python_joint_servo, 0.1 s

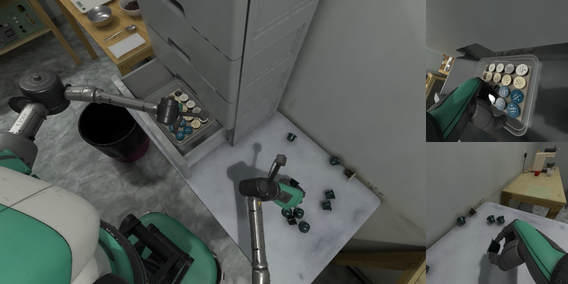R joints 28 34 -35 106 -9 -96 135, 555 -277 64, 61 4 -79, -1 -100 -6, 12, tips 15 28 124, 15 66 125, 6 44 67, -9 40 59, -21 39 54. L joints 85 44 -91 108 51 -97 98, 487 177 98, -21 4 -98, -79 -59 15, 26, tips 15 -18 124, 15 -76 125, 6 -43 74, -10 -40 66, -21 -39 60. Torso joints 234. Base. Camera 235 -205 850, 33 28 -90, 60 -80 -3
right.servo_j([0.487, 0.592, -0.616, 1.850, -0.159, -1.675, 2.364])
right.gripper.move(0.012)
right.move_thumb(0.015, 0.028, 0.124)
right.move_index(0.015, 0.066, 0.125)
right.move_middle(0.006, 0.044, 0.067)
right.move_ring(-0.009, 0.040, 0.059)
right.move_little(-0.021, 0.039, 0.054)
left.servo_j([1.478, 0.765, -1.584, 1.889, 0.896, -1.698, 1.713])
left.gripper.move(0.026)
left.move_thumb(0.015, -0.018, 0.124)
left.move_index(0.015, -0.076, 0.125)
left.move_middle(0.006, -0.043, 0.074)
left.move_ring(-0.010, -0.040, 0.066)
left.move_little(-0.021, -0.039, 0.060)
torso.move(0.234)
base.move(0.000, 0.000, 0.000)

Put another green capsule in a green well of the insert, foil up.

right.servo_j([0.392, 0.676, -0.600, 1.977, -0.159, -1.539, 2.386])
right.gripper.move(0.000)
right.move_thumb(0.015, 0.037, 0.121)
right.move_index(0.016, 0.057, 0.123)
right.move_middle(0.006, 0.044, 0.065)
right.move_ring(-0.009, 0.041, 0.057)
right.move_little(-0.021, 0.040, 0.052)
left.servo_j([1.490, 0.738, -1.511, 1.914, 0.964, -1.691, 1.771])
left.move_middle(0.006, -0.044, 0.074)
